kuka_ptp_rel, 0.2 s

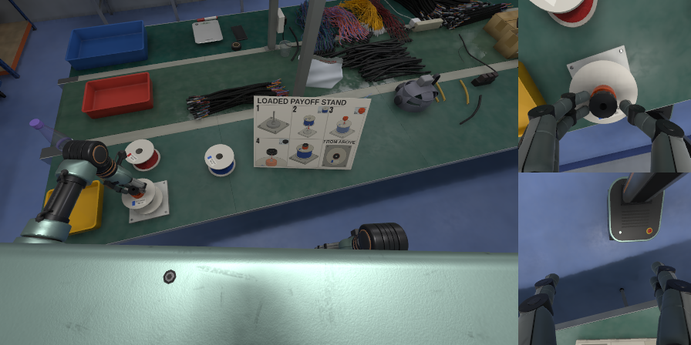R joints -42 6 135 4 -93 -86, 197 -249 143, 0 0 -100, 0 100 0, 126, tips 0 -75 146, 12 74 147, -12 74 147. L joints -4 39 93 39 -89 86, 398 446 132, 0 0 -100, -10 -100 0, 42, tips 0 30 145, 12 -29 147, -12 -29 147. Torso joints 851. Base. Camera 114 2 842, 45 1 -89, 2 -100 0

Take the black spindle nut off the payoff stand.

L: PTP_REL {A1 -0.03, A2 0.05, A3 0.01, A4 -0.04, A5 -0.03, A6 -23.86}
L: GRIP(43.4)
